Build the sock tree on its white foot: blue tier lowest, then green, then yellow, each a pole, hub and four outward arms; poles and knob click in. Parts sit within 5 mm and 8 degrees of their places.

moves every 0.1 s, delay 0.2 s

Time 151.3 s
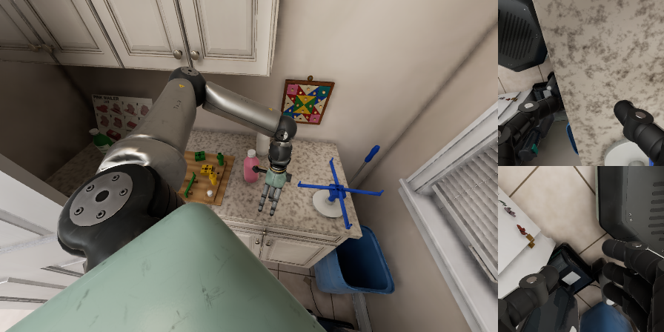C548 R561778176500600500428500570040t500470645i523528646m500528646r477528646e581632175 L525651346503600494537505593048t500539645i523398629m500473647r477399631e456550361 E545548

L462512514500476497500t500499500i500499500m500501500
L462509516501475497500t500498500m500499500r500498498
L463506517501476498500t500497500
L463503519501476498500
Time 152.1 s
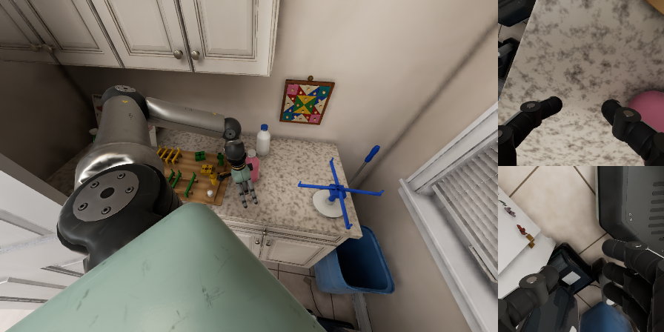C548 R561778176500600500428500570040t500470645i523528646m500528646r477528646e582632175 L494659360513599500465504594036t500528645i523398630m500475646r477399631e418556349 E545548

L461487524501476499500
L461483526501476499500
L463482529502477499500
L466483534501479500500e489503487
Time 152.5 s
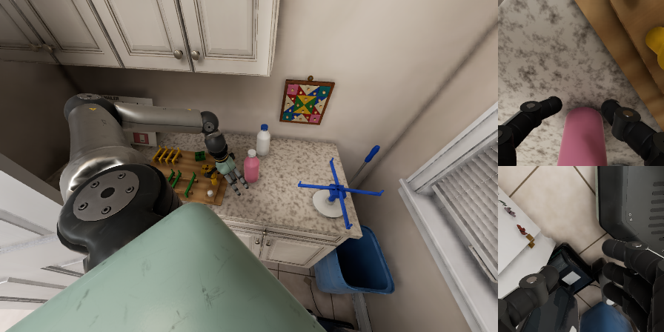C548 R561778176500600500428500570040t500470645i523528646m500528646r477528646e582632175 L479656370515599507437504577035t500528645i523398630m500475646r477399631e404556338 E545548

L473487540501482500500
L483492546501486500500
L490496549500491500500
L497499548500495500500
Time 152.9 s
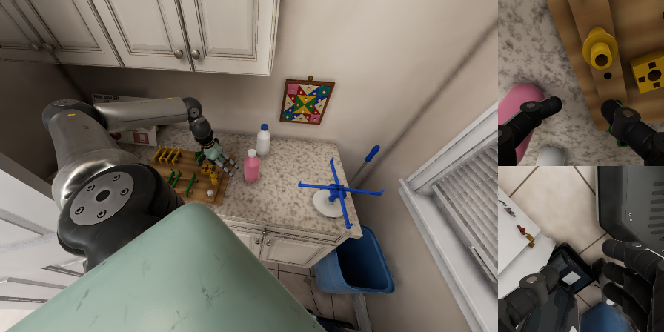C548 R561778176500600500428500570040t500470645i523528646m500528646r477528646e583632175 L462648387513598513413505550035t500528645i523398630m500475646r477399631e399557333 E545548

L500501540501497501500
L502501526
L502500515
L500499505
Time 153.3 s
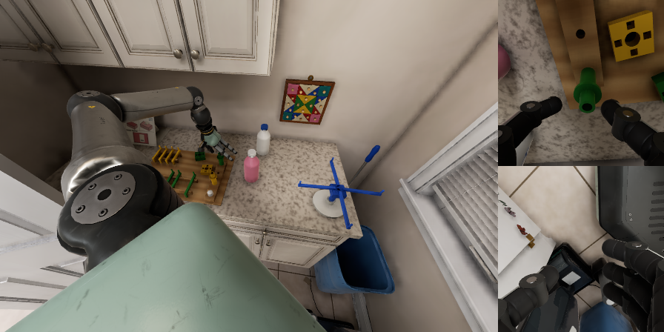C548 R561778176500600500428500570040t500470645i523528646m500528646r477528646e582632175 L459648405512598513409505541035t500528645i523398630m500475646r477399631e408555342 E545548

hold
hold
hold
hold
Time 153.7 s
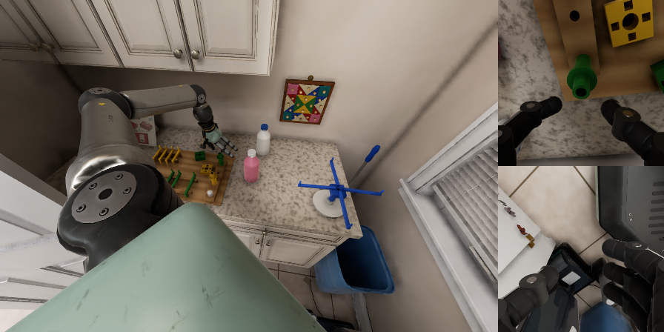C548 R561778176500600500428500570040t500470645i523528646m500528646r477528646e582632175 L460648412511598514409504541035t500528645i523398630m500475646r477399631e411555344 E545548

L501499498
L502499497
L502498497
hold
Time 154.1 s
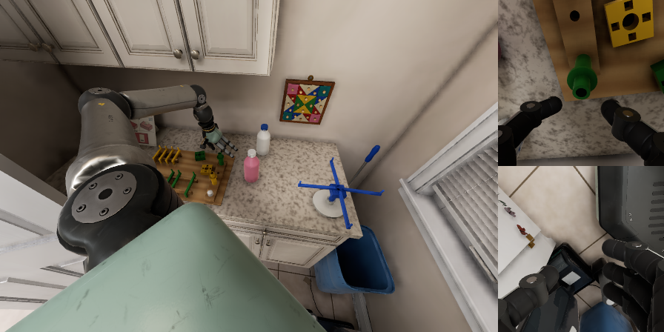C548 R561778176500600500428500570040t500470645i523528646m500528646r477528646e582632175 L460648412511598514409504541035t500528645i523398630m500475646r477399631e411555344 E545548

hold
hold
L501502500
L501506501
L501512503
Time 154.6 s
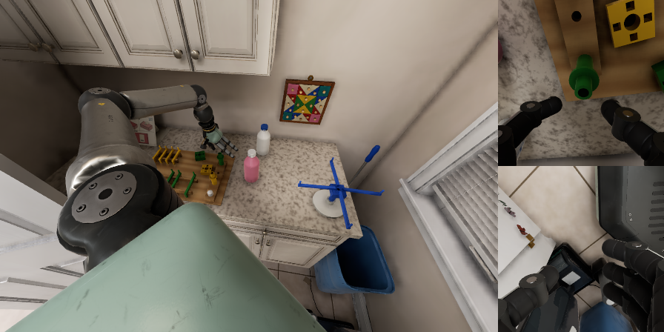C548 R561778176500600500428500570040t500470645i523528646m500528646r477528646e582632175 L460648412511598515409504541035t500528645i523398630m500475646r477399631e411555344 E545548

L502515504500500500500
L502516503e509499507
L501516501
L500511499
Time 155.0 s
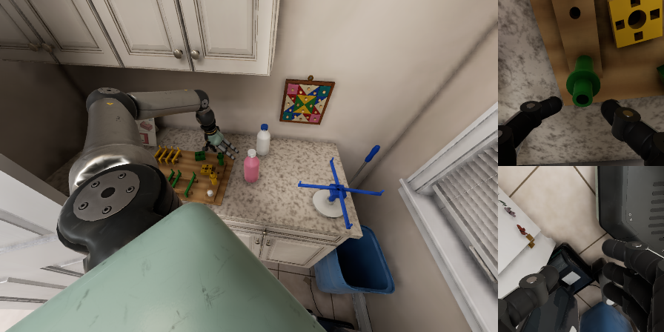C548 R561778176500600500428500570040t500470645i523528646m500528646r477528646e582632175 L461653413511598514409504541035t500528645i523398630m500475646r477399631e413556346 E545548

L499508497
L500503498500500500500
hold
hold
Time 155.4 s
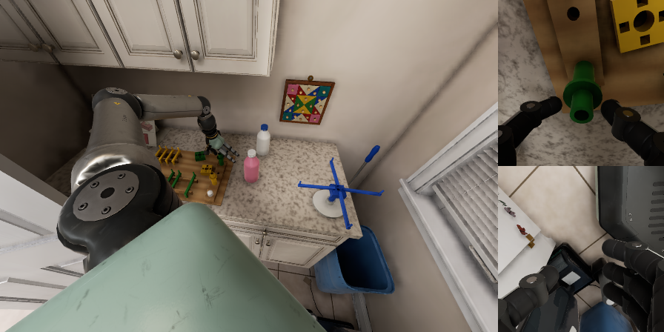C548 R561778176500600500428500570040t500470645i523528646m500528646r477528646e582632175 L461660414511598514409504540035t500528645i523398630m500475646r477399631e416556347 E545548

Lt500499500i500499499m500501500r500498498
Lt500495500m500504500
hold
Lt500495500m500504500
Lt500495500m500504500
Lt500495500m500504500
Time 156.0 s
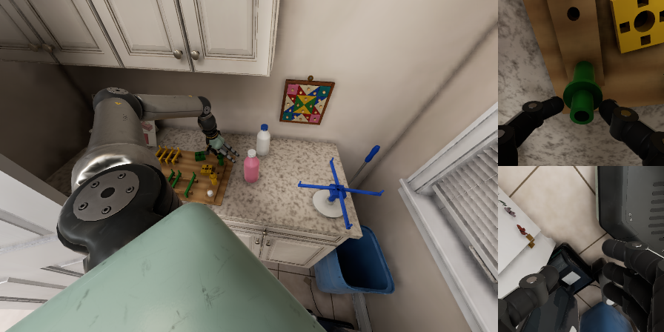C548 R561778176500600500428500570040t500470645i523528646m500528646r477528646e582632175 L461660414511598514409504540030t500525645i523399630m500477646r477400631e416556348 E545548

L500499499t500495500m500504500
Lt500495500m500504500
Lt500495500m500504500
Lt500498500m500505500
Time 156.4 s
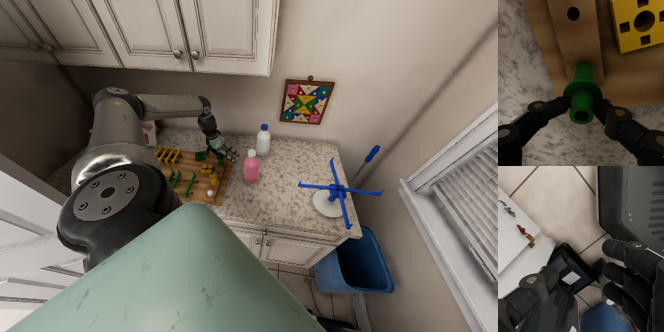C548 R561778176500600500428500570040t500470645i523528646m500528646r477528646e582632175 L461660414511598514409504540021t500520645i523399630m500482646r477400632e416556348 E545548

Lt500492497i500500499m500514495r500499499
Lt500482492i500503502m500528486r500502501
Lt500474486i500506505m500537476r500505504
Li500506505m500536478r500506505
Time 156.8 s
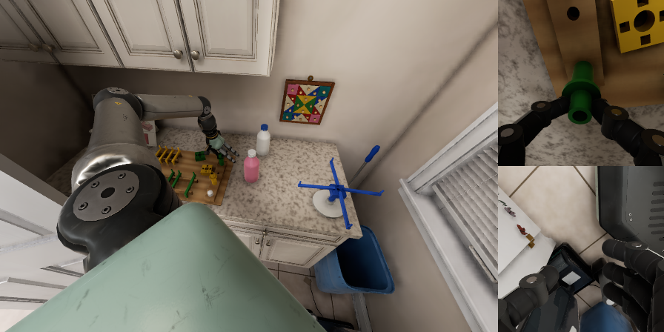C548 R561778176500600500428500570040t500470645i523528646m500528646r477528646e582632175 L461660414511598514409504540016t500517645i523399631m500484647r477400632e416556348 E545548

L500497498t500474487i500505503m500537478r500505503
L500493498i500504503r500503502
L500489499r500503502
L500486499i500505503r500506503
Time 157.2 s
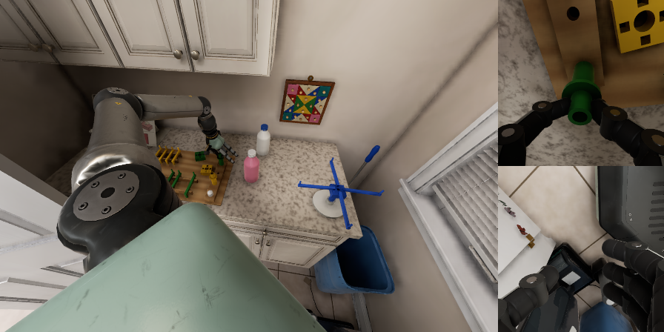C548 R561778176500600500428500570040t500470645i523528646m500528646r477528646e582632175 L461660414511598514409504540013t500516644i523407637m500486646r477407637e416556348 E545548

L500482497i500502501r500505503
L500475494
L499471488501500501500i500502501m500537477r500505502
L498472475i500504502r500504502
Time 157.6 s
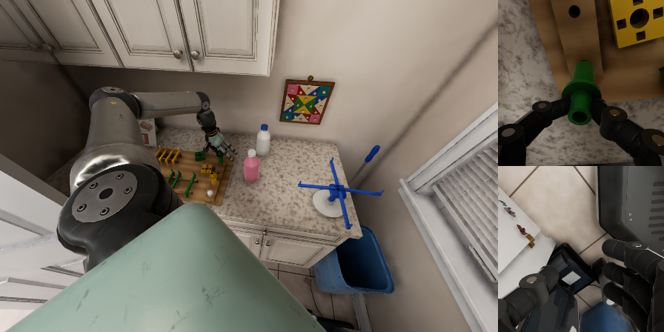C548 R561778176500600500428500570040t500470645i523528646m500528646r477528646e582632175 L461655414511598514409504540013t500515644i523413641m500485646r477414641e414556347 E545548

L496475462502500500500
L497481455i500504502r500504502
L502486452502501500500i500504502
L513491457503504500500
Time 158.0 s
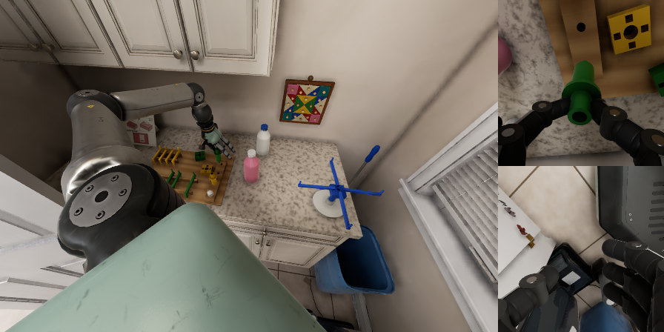C548 R561778176500600500428500570040t500470645i523528646m500528646r477528646e582632175 L460643404510598516409503541013t500515644i523415642m500485646r477418643e404555339 E545548

L524493464502506500500i500504502r500502501
L538494473501507499500
L547495480501508499500
L551494483501510500500
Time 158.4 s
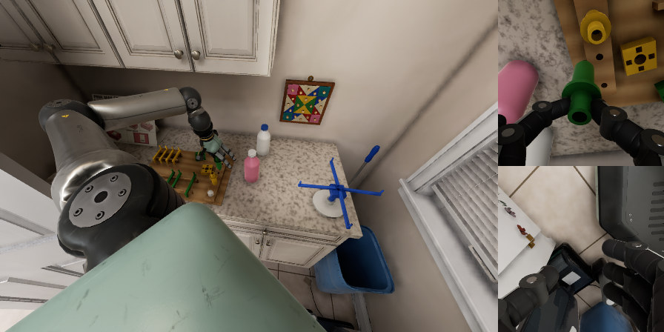C548 R562778176500600500428500570040t500470645i523528646m500528646r477528646e582632176 L465639386511597520411501545013t500515644i523419644m500485646r477421645e398556333 E545548

L551492484500510500500
L551490484500510499500
Re500500500 L551489484500509499500e537488525
L550487485499509499500
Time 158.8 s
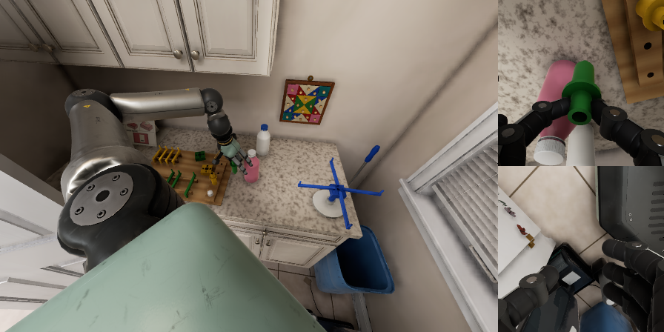C548 R561778176500600500428500570040t500470645i523528646m500528646r477528646e582632175 L486636378514597519418501557013t500515644i523421645m500485646r477422645e408554342 E545548

L550485486500509499500
L549486486500509500500
L551484486500509500500
L551483486499508499500
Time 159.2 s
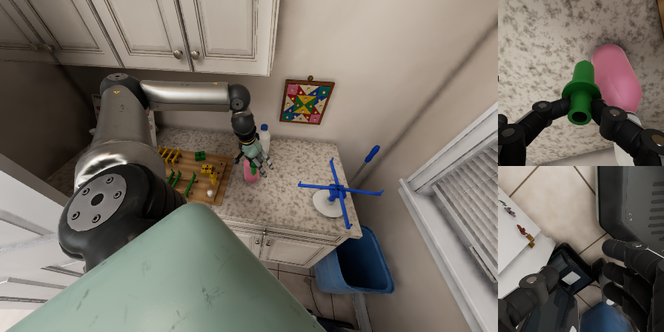C548 R561778176500600500428500570040t500470645i523528646m500528646r477528646e582632175 L508631372517597517426502568013t500515644i523421645m500485646r477422645e425549353 E545548

L551484486499508499500e547484510
L550485487500508499500e549479506
L550486488500508499500e549481503
L551488488500507500500e552485500
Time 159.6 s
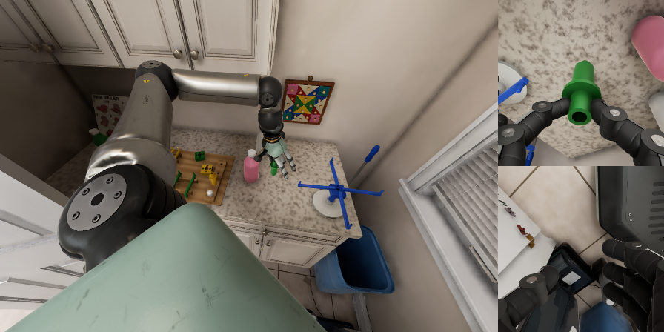C548 R561778176500600500428500570040t500470645i523528646m500528646r477528646e581632175 L531625367519597513436503577013t500515644i523421645m500485646r477422645e445544359 E545548

L551490489499507500500
L551493489499507501500
L551496490499507501500
L551500490499506501500
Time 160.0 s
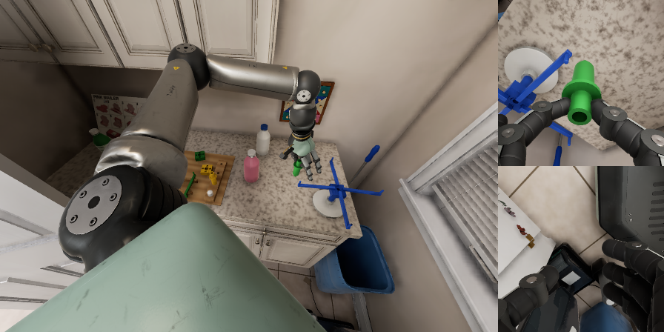C548 R561778176500600500428499570040t500470645i523528646m500528646r477528646e582632175 L553620362521597510445503583013t500515644i523421645m500485646r477422645e466536360 E545548

L552502489498506502500
L552504489499506502500
L550506490499506501500e555503475
L548509491500506500500e552505472
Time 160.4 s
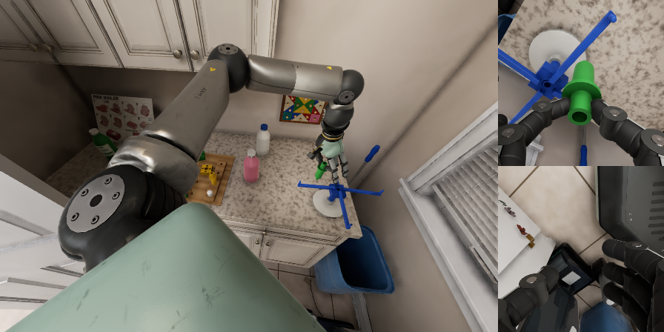C548 R561778176500600500428500570040t500470645i523528646m500528646r477528646e581632175 L576620358518598506453504588013t500515644i523421645m500485646r477422645e491536354 E545548

L541510493500505500500
L527511495500503500500
L514509498
L503506500501501499500
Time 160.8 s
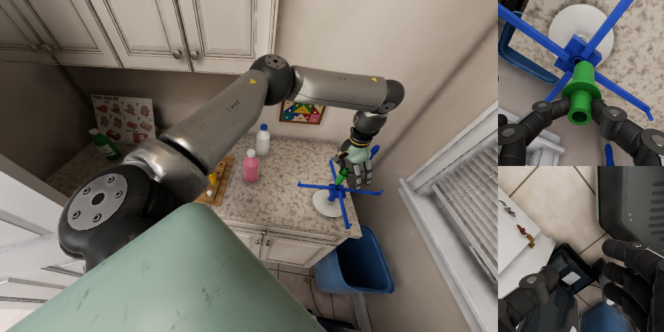C548 R560778176499600500428499570040t500470645i523528646m500528646r477528646e581632175 L597624354516599503461504592013t500515644i523421645m500485646r477422645e513539343 E545548

hold
hold
hold
L499499499
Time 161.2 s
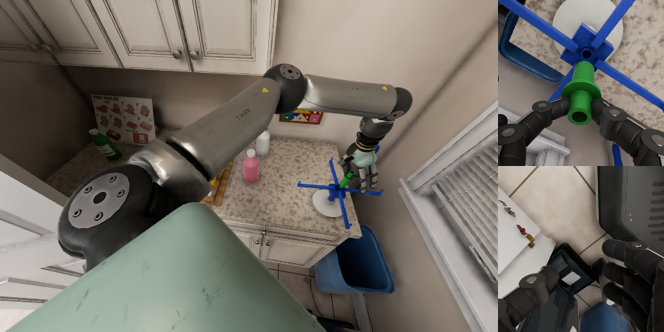C548 R560778176500600500428499570040t500470645i523528646m500528646r477528646e581632175 L601627354517599503463504593013t500515644i523421645m500485646r477422645e517541340 E545548

hold
hold
L497499500
hold
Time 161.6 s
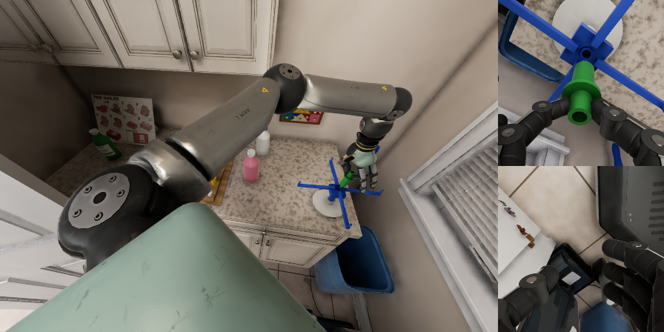C548 R560778176500600500428499570040t500470645i523528646m500528646r477528646e581632175 L601627354517598503463504593013t500515644i523421645m500485646r477422645e517541340 E545548

hold
hold
L496502499499499500500
L493504499
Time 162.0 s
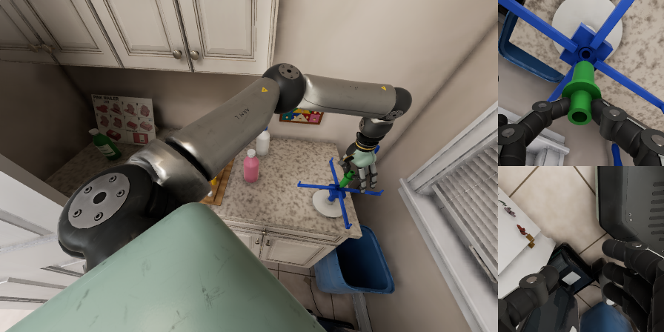C548 R560778176500600500428499570040t500470645i523528646m500528646r477528646e581632175 L601627354517598503462504593013t500515644i523421645m500485646r477422645e517541341 E545548

L493505500
L494505500499500499500
hold
L497501500
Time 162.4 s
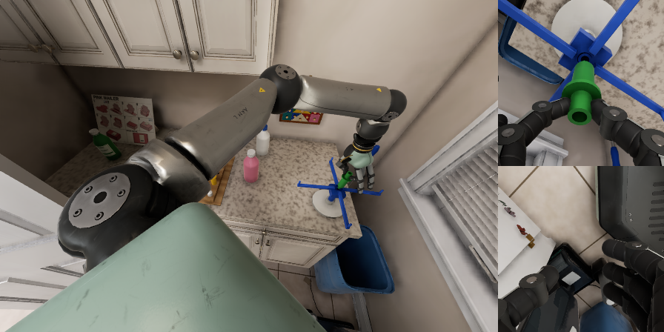C548 R560778176500600500428499570040t500470645i523528646m500528646r477528646e581632175 L599629353517598502462504592013t500515644i523421645m500485646r477422645e515542342 E545548

hold
hold
hold
hold
hold
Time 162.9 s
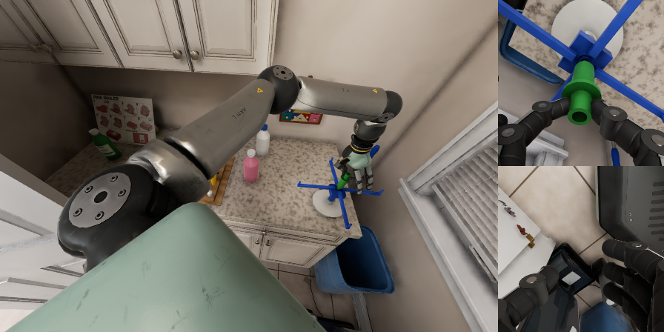C548 R560778176500600500428499570040t500470645i523528646m500528646r477528646e581632175 L599630353518598502462505592013t500515644i523421645m500485646r477422645e514542343 E545548

hold
L498499500
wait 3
L498501500
L499503500500499500500
L499505500
L499505499
L498504499
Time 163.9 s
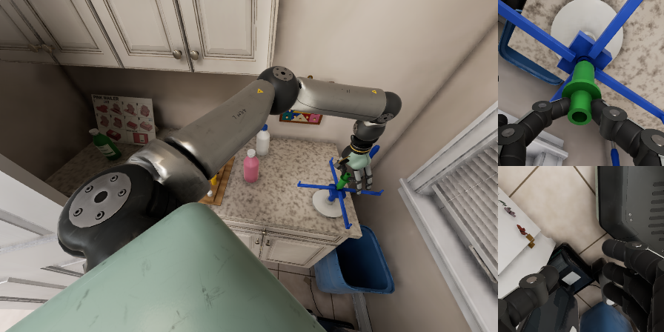C548 R560778176500600500428499570040t500470645i523528646m500528646r477528646e581632175 L599631354518598502461505592013t500515644i523421645m500485646r477422645e514543343 E545548

L498504499
L498504500
L498504500
L498504499
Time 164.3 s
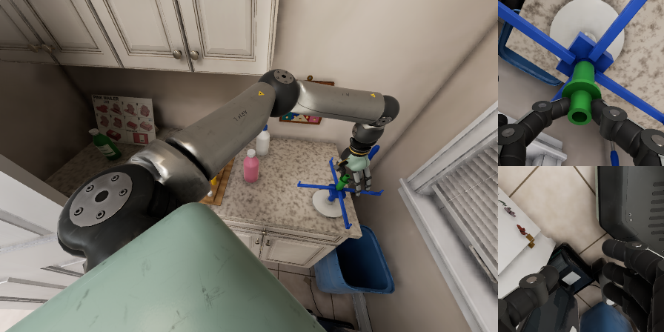C548 R560778176500600500428499570040t500470645i523528646m500528646r477528646e581632175 L599633354518598502461505592013t500515644i523421645m500485646r477422645e514544343 E545548

L498503499
hold
hold
hold
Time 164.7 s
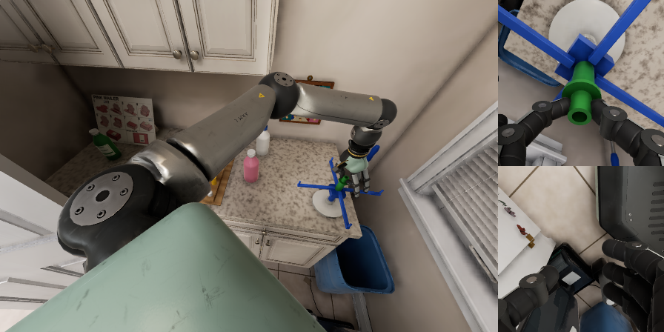C548 R560778176500600500428499570040t500470645i523528646m500528646r477528646e581632175 L599635353517598502461505592013t500515644i523421645m500485646r477422645e515546343 E545548

L498500500
L498503500
L498505500
L498507499
L498509499
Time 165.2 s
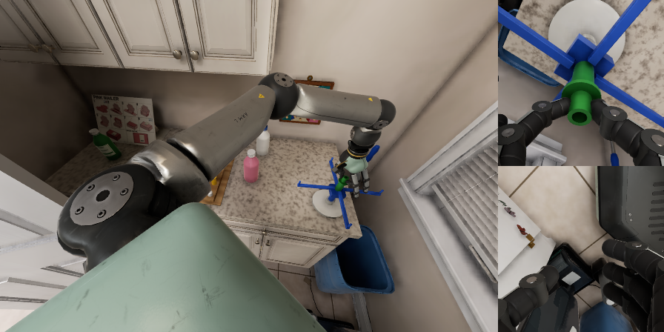C548 R561778176500600500428499570040t500470645i523528646m500528646r477528646e581632175 L599636354518598502461505592013t500515644i523421645m500485646r477422645e515546343 E545548

L498511500
L498514500
L498516500
L498517499
